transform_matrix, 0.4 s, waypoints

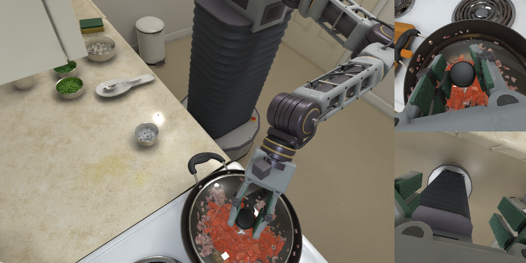R 376 -28 315, 0 0 -100, 0 -100 0, 112. L 665 712 138, 61 34 -72, 49 -87 1, 40. Camera 869 752 637, -40 -44 -80, -81 58 8
right matrix: 1.000 -0.001 -0.003 0.376 -0.001 -1.000 -0.002 -0.028 -0.003 0.002 -1.000 0.315; gripper: 0.112
left matrix: 0.620 0.493 0.610 0.665 0.357 -0.870 0.340 0.712 0.698 0.008 -0.716 0.138; gripper: 0.040

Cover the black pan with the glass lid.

left matrix: 0.583 0.494 0.646 0.663 0.342 -0.870 0.356 0.712 0.737 0.014 -0.676 0.149; gripper: 0.001
